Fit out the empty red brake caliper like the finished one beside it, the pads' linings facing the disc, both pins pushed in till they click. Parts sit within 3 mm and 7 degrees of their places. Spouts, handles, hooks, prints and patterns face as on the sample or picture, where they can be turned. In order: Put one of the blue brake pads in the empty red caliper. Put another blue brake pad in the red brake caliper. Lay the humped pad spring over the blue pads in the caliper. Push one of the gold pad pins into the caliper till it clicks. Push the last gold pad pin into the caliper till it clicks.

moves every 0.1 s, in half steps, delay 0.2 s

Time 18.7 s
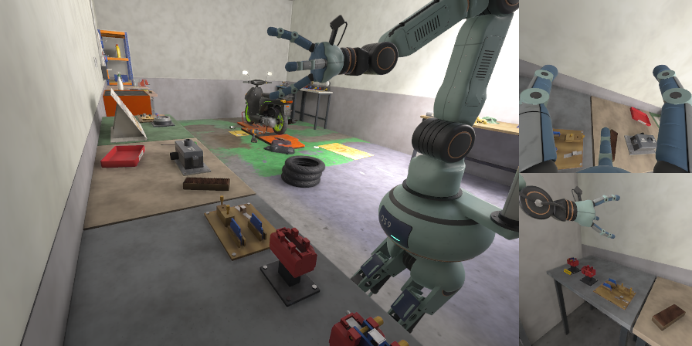C522 R507498404404510476475498597142t500418647i571541647m429541647e641451438

hold
B500498500
B501493500
B503486500
B505480500
B506474500
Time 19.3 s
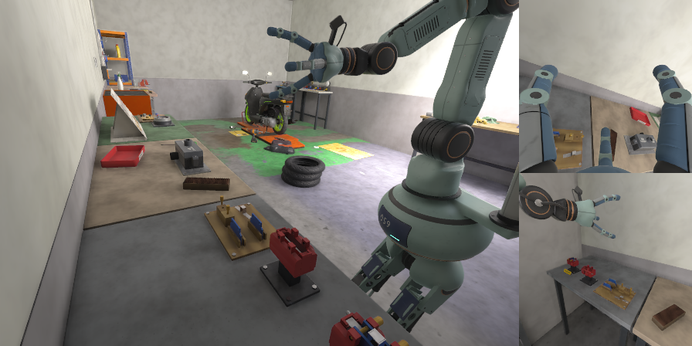C522 R506498405404510476475498597142t500418647i571541647m429541647e641451440

B506470500
B507467500
B507466500
B507466500
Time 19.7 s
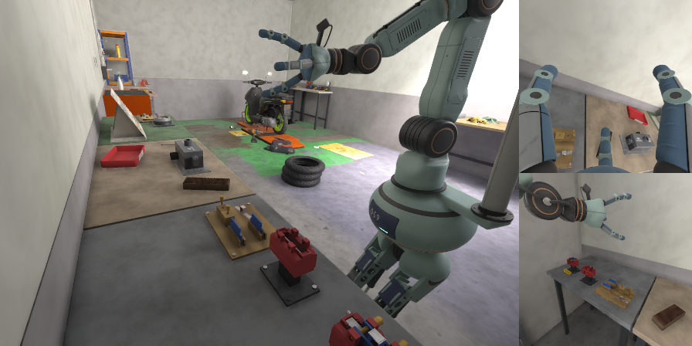C522 R501498417404510476475498597142t500418647i571541647m429541647e636451450

B507469500
B507472500
B505476500
B504482500
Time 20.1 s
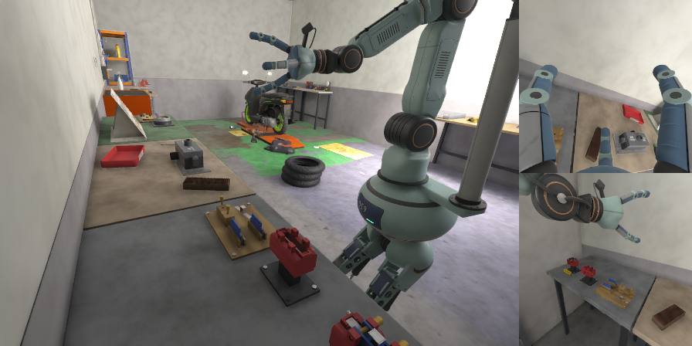C522 R495498431404510476475498597142t500418647i571541647m429541647e630451463

B503488500
hold
hold
hold
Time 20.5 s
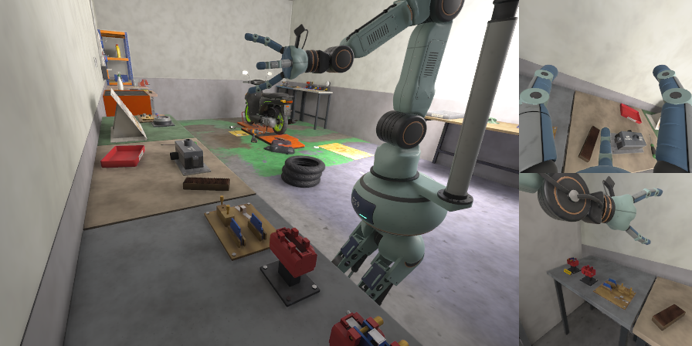C522 R492498437404510476475498597142t500418647i571541647m429541647e626451471

hold
hold
R488520486520494493500t500503500i497498500m503498500
R479538469542488489500t500512500i490494500m510494500
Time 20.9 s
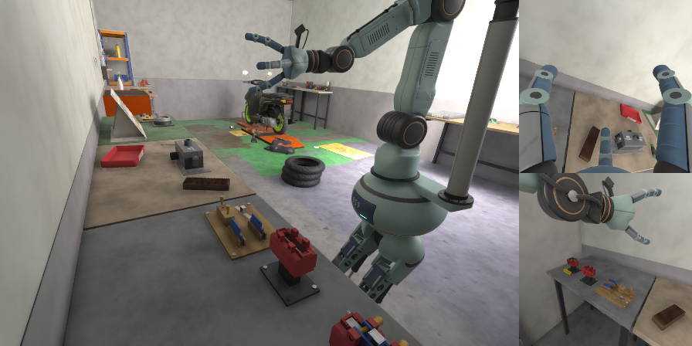C522 R492498437404510476475498597142t500418647i571541647m429541647e626451471

R475548461550484486500i490494500m510494500
R479550459552482484500t500510499i491495499m509495499
R483552459554478484500t500507499i491495499m509495499
R487550460552474486500t500506500i490495500m510495500
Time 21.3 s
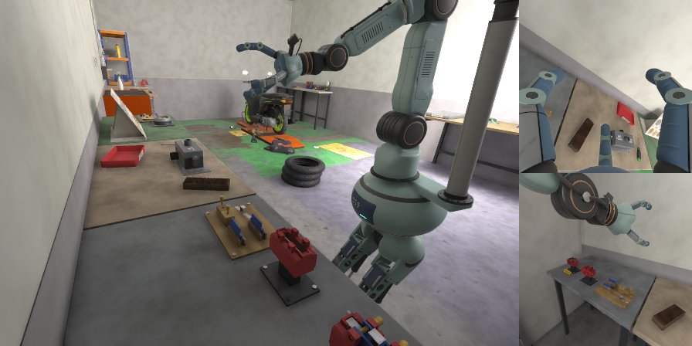C522 R488507430407525472466473590125t500429647i561535647m439535647e621451470

R491550460550472486500t500505500i489494500m511494500
R493550460550470486500t500506500i489494500m511494500
R497548460550468486500t500507500i490494500m510494500
R501546462546468489500t500508500i490494500m510494500
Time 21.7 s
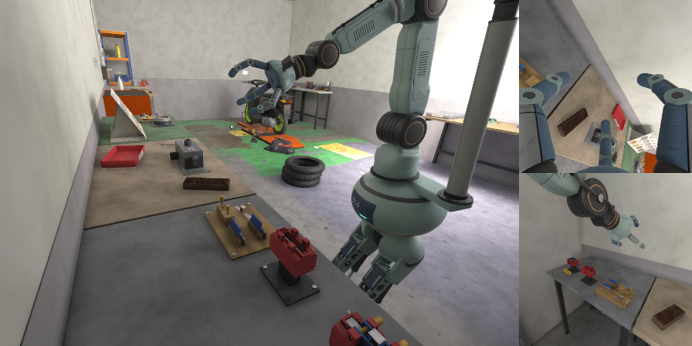C522 R485518421417546469446446565102t500437646i549529647m451529647e612451468

R505546462544464489500t500509500i490494500m510494500
R509548462544462487500t500509500i490494500m510494500
R511544466542462487500t500509500i490494500m510494500
R511542466542458489500t500512500i490494500m510494500
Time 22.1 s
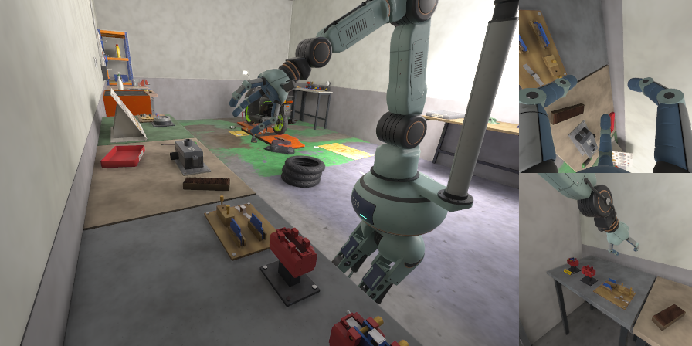C522 R486529413429564469429435527077t500447646i537522647m463522647e603453464

R513540468540456489500t500512500i490494500m510494500
R517540471538458487500t500512500i490494500m510494500
R519538473536456487500t500512500i491495500m509495500
R519536473534454487500t500512500i495497500m505497500
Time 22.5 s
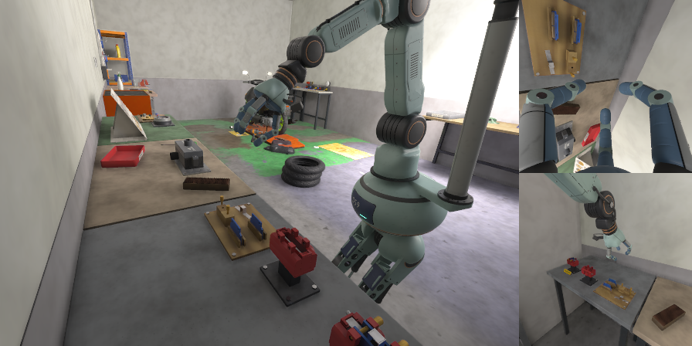C522 R489539406445579472422439483050t500461647i526515647m474515647e596455460

R521534475532454487500t500512500i496498500m504498500
R523532477532452487500t500503499i495497498m505497498
R525530477530450485500t500511495i482490491m518490491
R525528479528450485500t500504499i495497498m505497498
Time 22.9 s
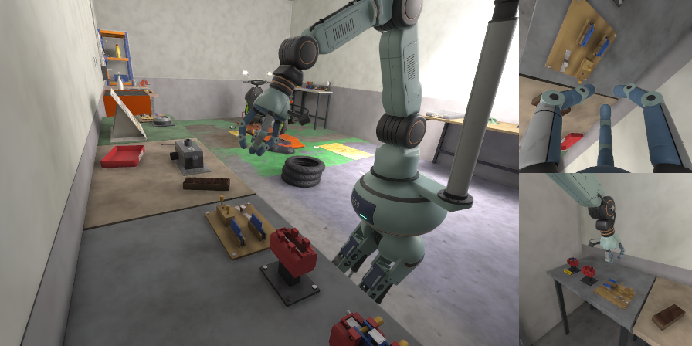C522 R494547401462590478430456443030t500475647i519511647m481511647e589458455

R527528481525450483500t500513496i488493493m512493493
R529526481523450483500t500498503i510506505m490506505
R529522483523450483500
R530520485521450481500
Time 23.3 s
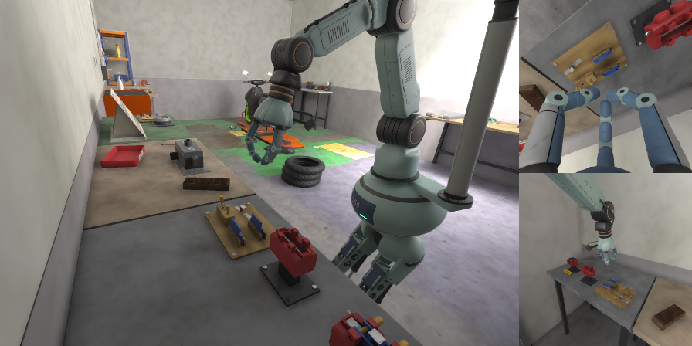C522 R501553397480597486454478414006t500485643i507504641m493504641e582462450

R532518487519448479500
R530516487517450481500
R518510491510470488500
hold
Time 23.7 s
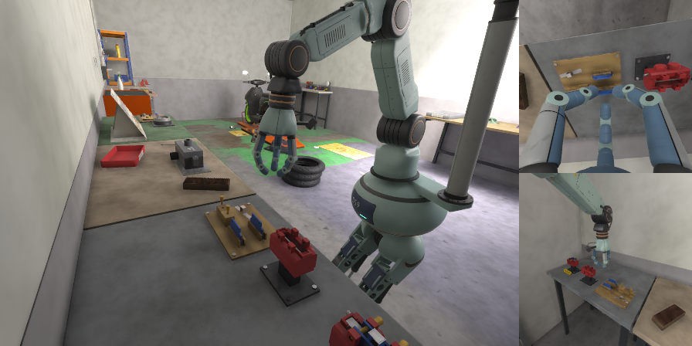C522 R508558394496600497489497401026t500479647i518511647m482511647e577466444

R502500502
hold
R496504500
R482522499
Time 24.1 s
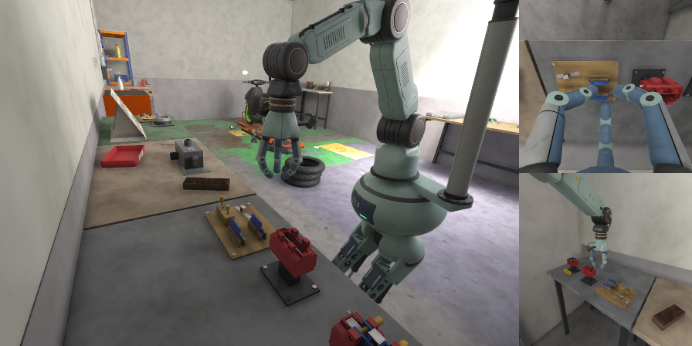C522 R510559393500600500498500400026t500479647i518511647m482511647e576468442

R466544497
R454564497
R452576498500500502500
R464572499
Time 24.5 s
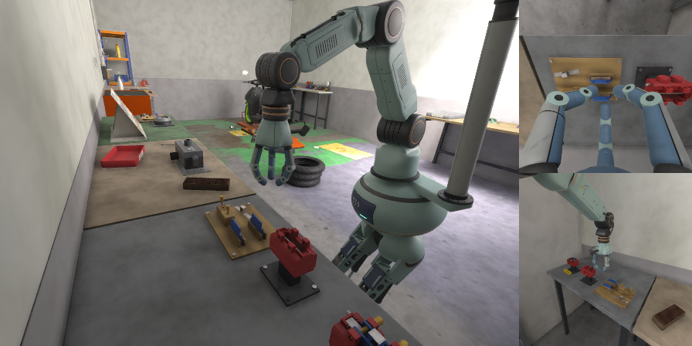C522 R505565393501600500497500400026t500479647i518511647m482511647e572471440

R480562501
R492536500
R500512500
hold
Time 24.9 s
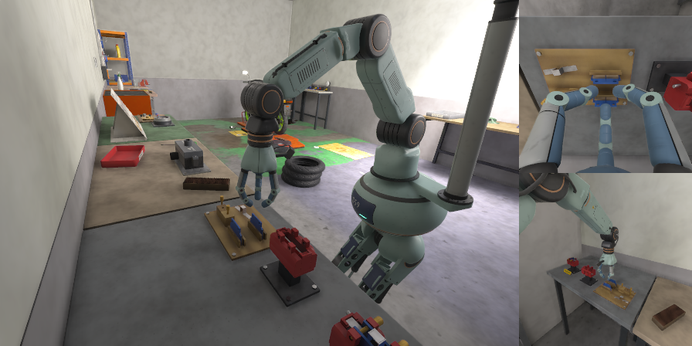C522 R498580393500600500497500400026t500479647i518511647m482511647e563479436

hold
hold
hold
R500516500
R502532500
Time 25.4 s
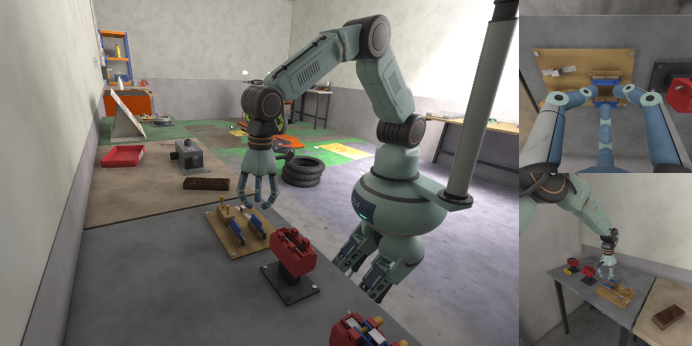C522 R498580393500600500498500400026t500479647i518511647m482511647e563480436

R502544500
R502546500
R502540500
R500528500
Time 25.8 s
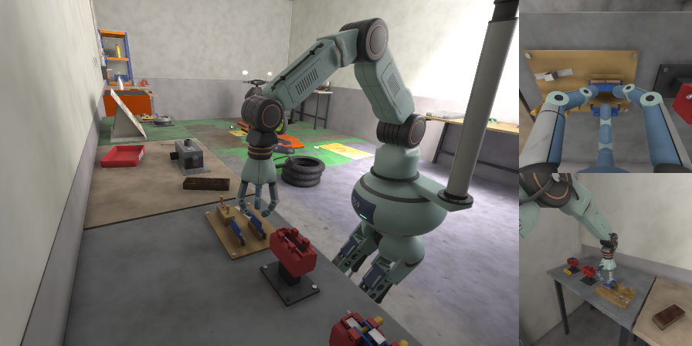C522 R498587393500600500498500400026t500479647i518511647m482511647e561482435

R500514500
hold
R500500500
hold
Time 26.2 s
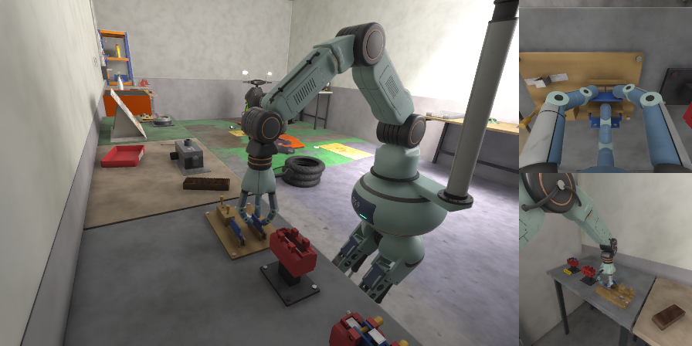C522 R498593393500600500497500400026t500479647i518511647m482511647e560484434

Rt500505500i495497500m505497500
hold
Rt500505500
Rt500505500i495497500m505497500
Rt500505500i495497500m505497500
Rt500505500i495497500m505497500
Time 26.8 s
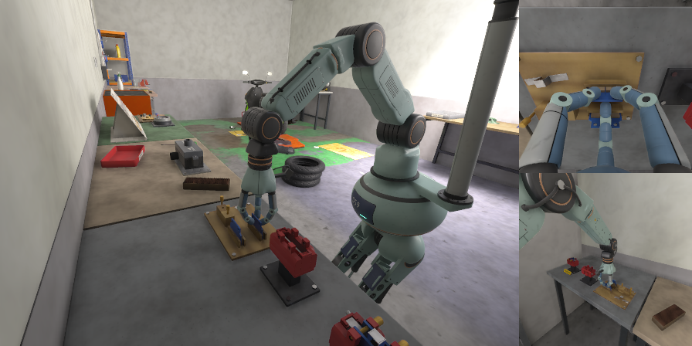C522 R498593393500600500497500400017t500484647i514508647m486508647e560484434

Rt500505500i495497500m505497500
Rt500500499i494497499m501499499
Rt500499499i494497499
Rt500507497i492496495m509494495
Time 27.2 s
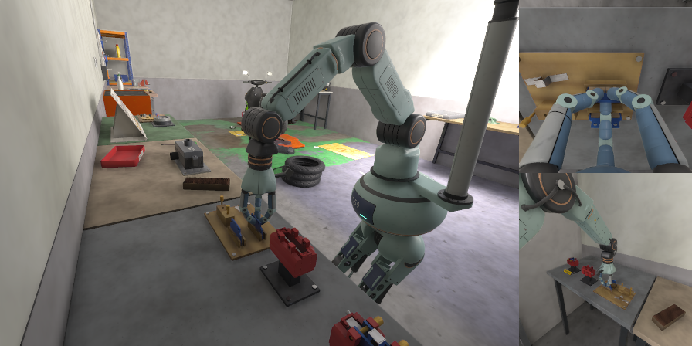C522 R498593393500600500497500400007t500489647i510505648m490506648e560484434

Rt500517492i482491487m521488487
Rt500519490i477488482m525486483
R500496500i479490484m525486482
R500482500
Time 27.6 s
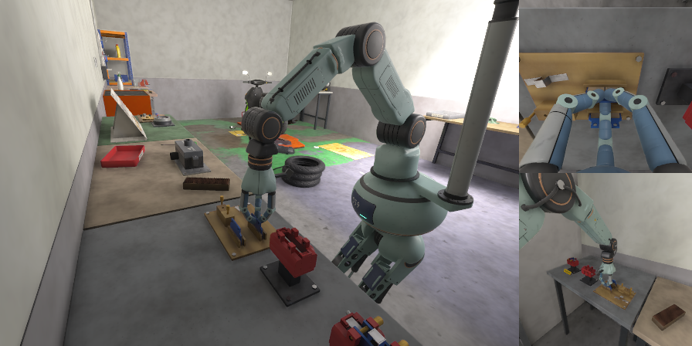C522 R498593393500600500497500400003t500490646i507502647m490505647e560484434

R500464500i480491485
R502444496
R504426490
R511418474t500518489i477490483m526484479
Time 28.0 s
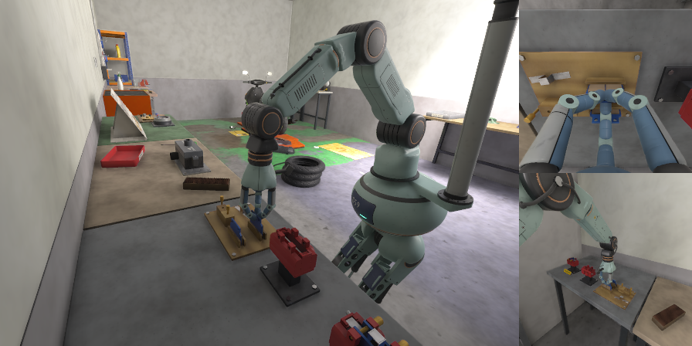C522 R498589393500600500497500400000t500492646i506502645m492505647e561483435

R519418455t500520487i474489480m529482476
R526430437498498500500t500523485i472488477m531481473
R530442427i472486476
R533460419t500522485
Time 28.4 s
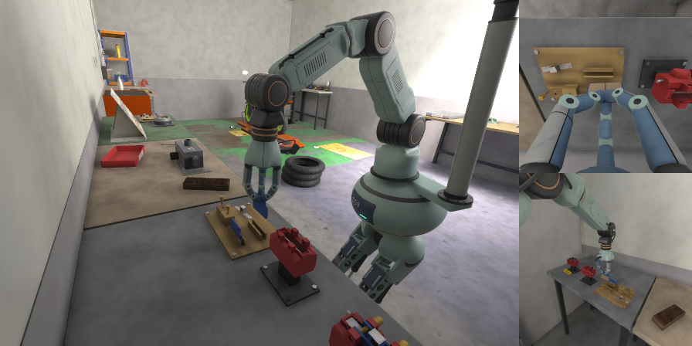C522 R501572387499600500498500400000t500492645i506501645m492505647e566478435

R535476413500500502500
R537490409498500502500
R535500413
R530506427
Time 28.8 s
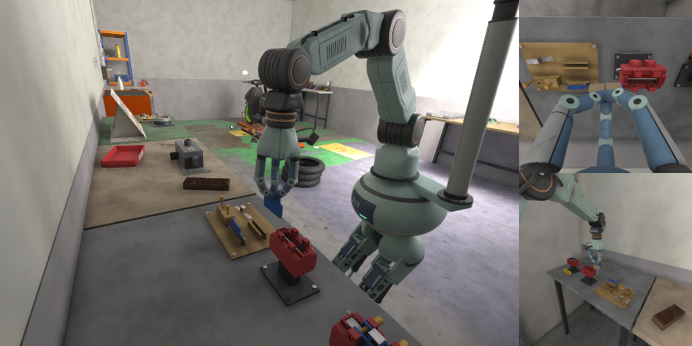C522 R508562370499600499498499400000t500493645i506501645m492506647e570479428

R522506445
R511502472
R504500492t500520488i474487479m528482477
Rt500515491i480490485m523485483
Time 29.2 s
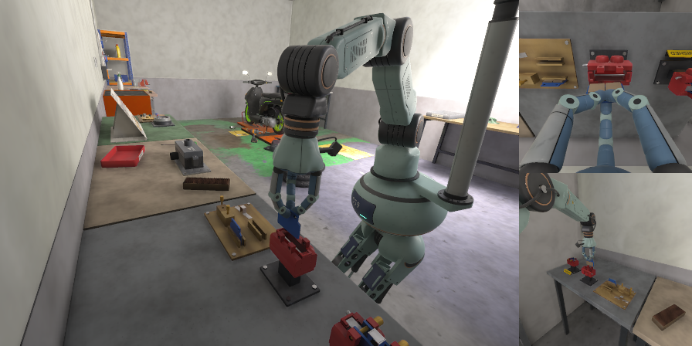C522 R515563354498600499498498400000t500493645i506501645m492506647e571484420

hold
hold
R500504502498506500500
R502508504498512500500
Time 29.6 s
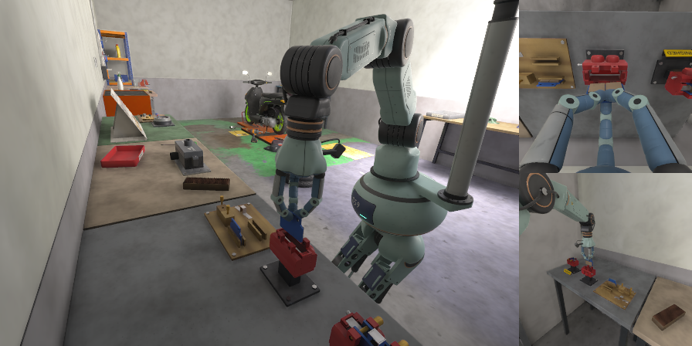C522 R515563352498600498498498400000t500493645i506501645m492506647e571484419

R502508502500510500500
R500506500
R500512500
R500518500
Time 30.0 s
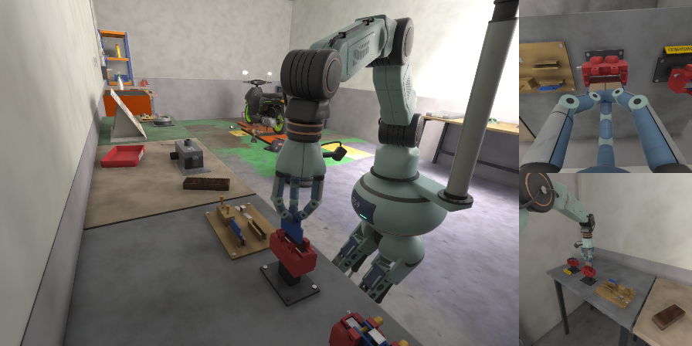C522 R516564353498600497492497400000t500493645i506501645m492506647e571484419

R498524500
R496528498
R498530498
R500526500
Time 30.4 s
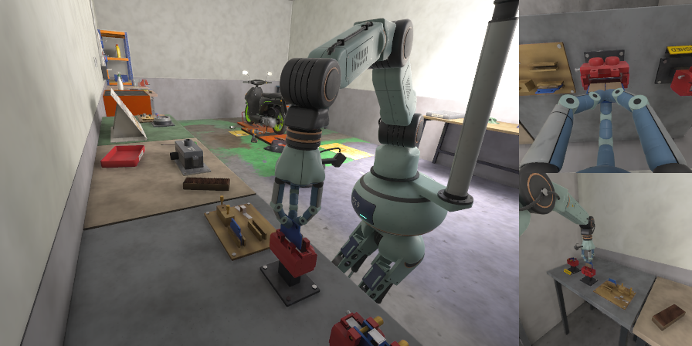C522 R515568353498600498492498400000t500493645i506501645m492506647e571485419

R502524500
R502524502
R500522500
R500518500
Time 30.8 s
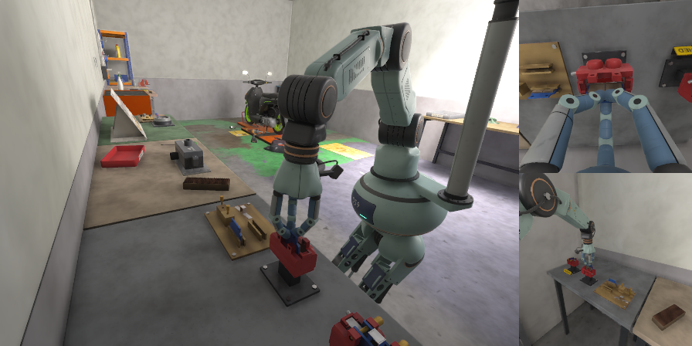C522 R515574353498600498492498400000t500493645i506501645m492506647e570487418

R502512500
hold
R500502500
hold
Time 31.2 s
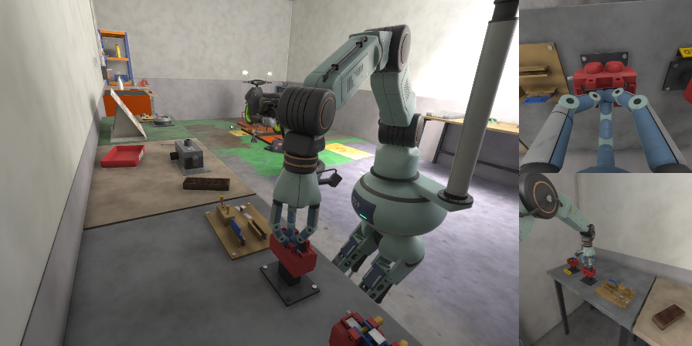C522 R515578353498600498492498400000t500493645i506501645m492505647e569487417

Rt500517490i478489483m524484481
Rt500519488i476488480m527483478
Rt500516491i480490485m522486484
Rt500505497i493496496m508495496
Rt500499500i501501500m499501500
Rt500497500i503502500m497502500
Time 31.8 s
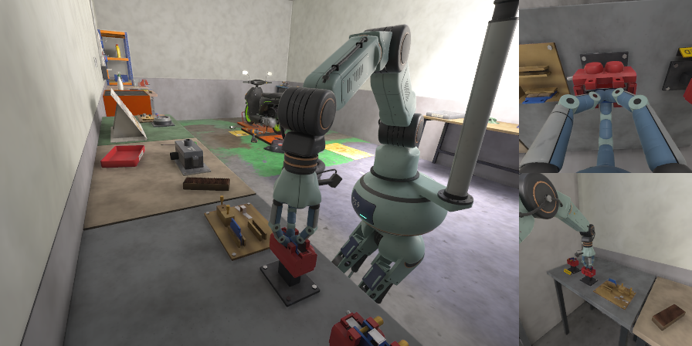C522 R515578353498600498492497400000t500492646i506501645m492505647e569487417

Rt500496500i504503500m496503500
Rt500488500i511508500m490505500
Rt500486500i512510500m489506500
Rt500492500i509507501m489505500
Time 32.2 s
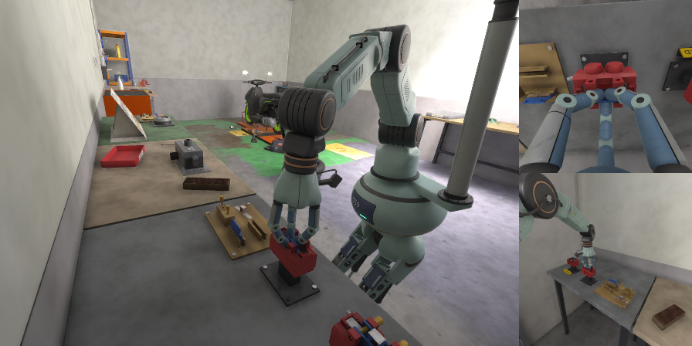C522 R515578353498600498492498400006t500489646i509503646m490507646e569487417

Rt500495501i506505501m496502500
Ri502501500m501499499
Rt500505498i490494495m512493495
Rt500513494i479487489m522487489
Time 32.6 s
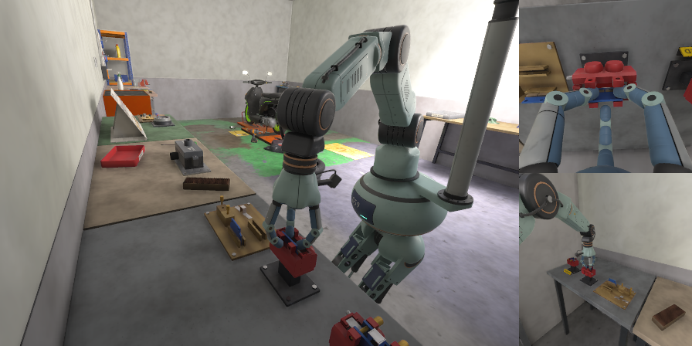C522 R515578353498600498492498400028t500480645i519511646m479512646e569488417

Rt500520489i473484482m527484482
Rt500514493i482490489m518490489
Rt500504499i492500498m510495495
R498500500t500498502i500505503m502498500
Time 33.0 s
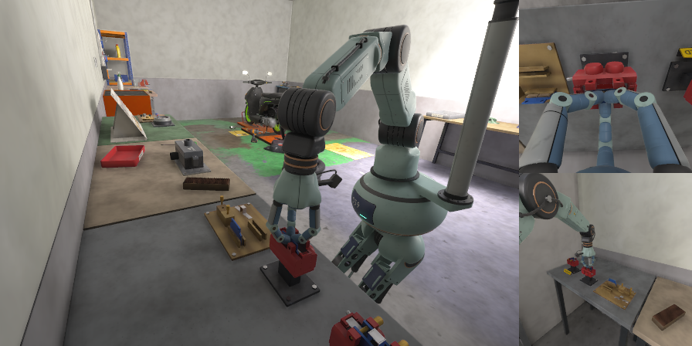C522 R515578353498600498492498400001t500490641i507500639m492505641e569488417

R498498500t500492504i508510506m495502503
R500486500t500491504i509509505m493503503
R498472500i507506504m494503503
R490458508t500495502i506504502m494504503
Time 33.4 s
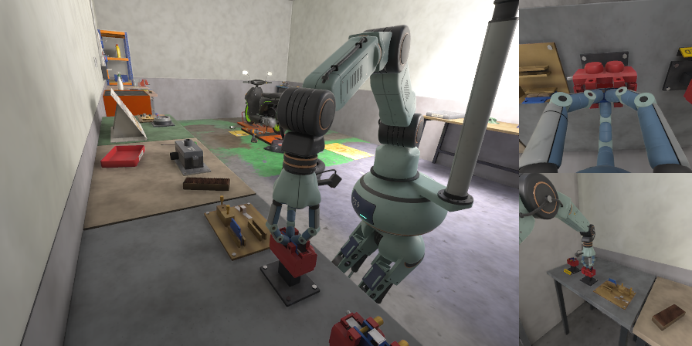C522 R515578353498600498492498400010t500486644i511505643m489506643e569488417

R481452521i504502501
R463464541500498500500
R446484560
R436500568502496498500
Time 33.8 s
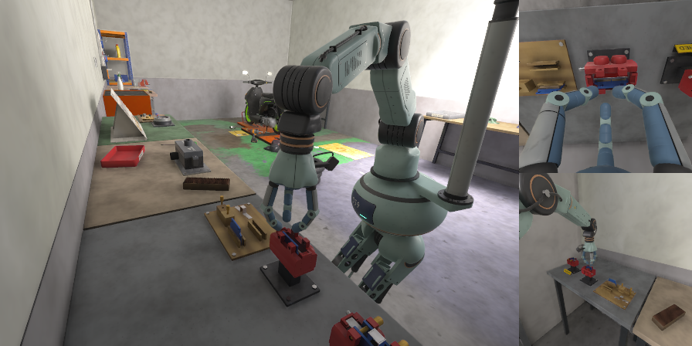C522 R512569356498600497492497400025t500480646i518511646m483510647e569485420

R436508568
R440520566502496500500
R442532566502496500500
R444544562502496500500
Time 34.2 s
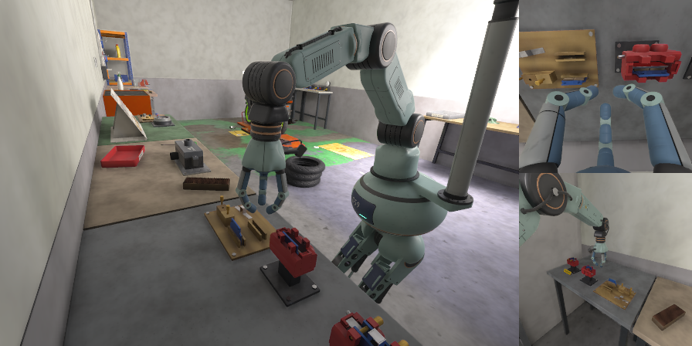C522 R498569370499600498495498400026t500479647i518511646m482510647e564486426

R450552556
R463556539502498500500
R479550523
R490530510
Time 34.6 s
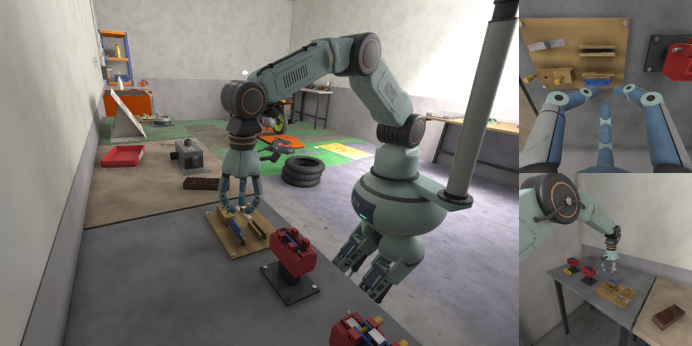C522 R487579383500600499497499400026t500479647i518511646m482510647e557490430

R498510504
hold
hold
hold
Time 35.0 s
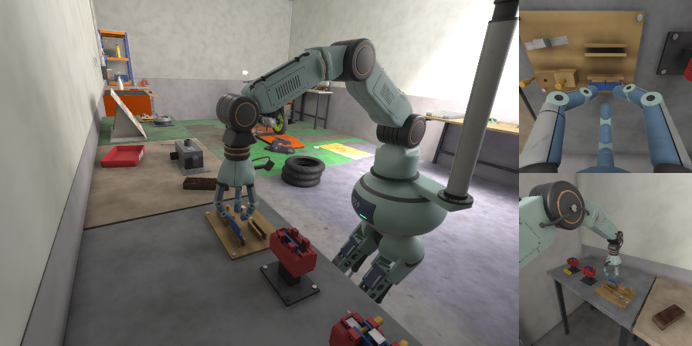C522 R485585385500600500498500400026t500479647i518511646m482510647e554494430

R500500498
R500510498
R500528498
R500536500
R500534500
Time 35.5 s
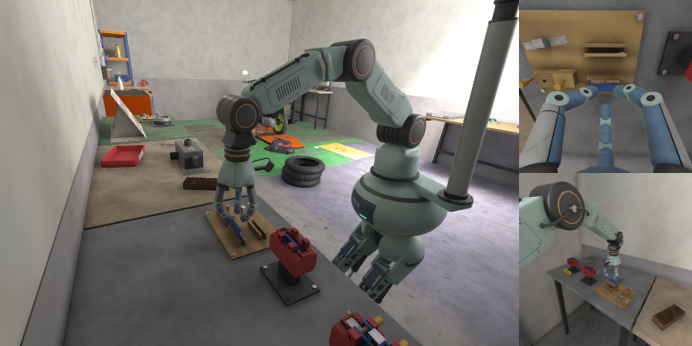C522 R485586385500600500498500400026t500479647i518511646m482510647e554494430

R500526500
hold
hold
hold
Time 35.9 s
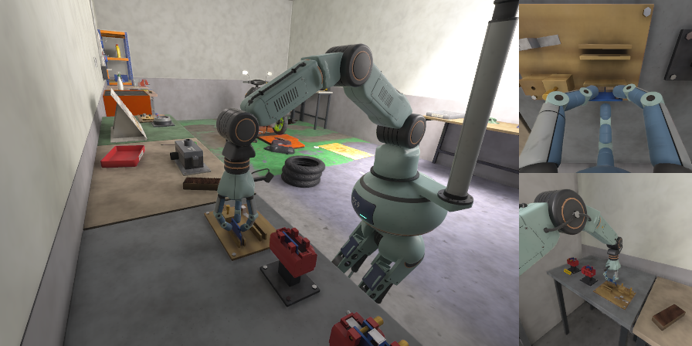C522 R485593385500600500498500400026t500479647i518511646m482510647e552497429

hold
Rt500505500i496497500m505497500
hold
Rt500505500m505497500
Rt500505500i496498500m505497500
